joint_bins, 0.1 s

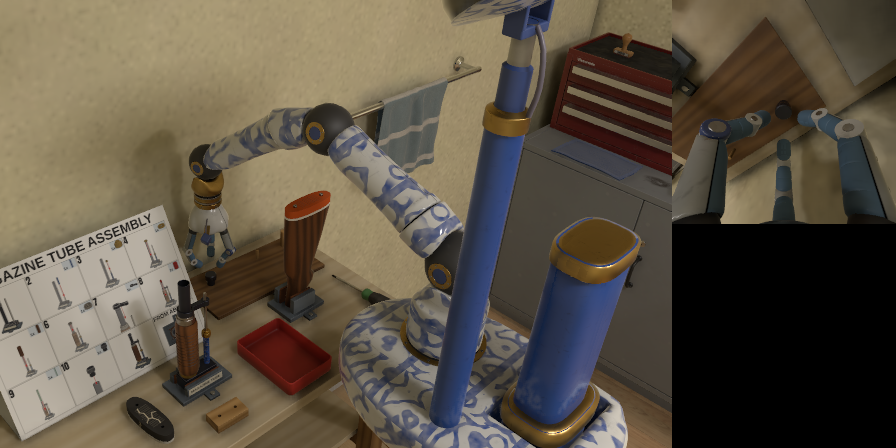R joints -2 59 13 68 -14 54 -2, 641 95 84, 0 0 -100, 94 33 0, 37, tips 0 -26 146, 23 13 146, -23 13 147. Torso joints 569. Base. Camera -488 926 1095, 56 -62 -54, -71 -70 7

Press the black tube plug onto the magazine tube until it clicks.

128 131 127 128 128 125 128 66 128 128 128 128 128 128 128 128 128 128 128 128 128
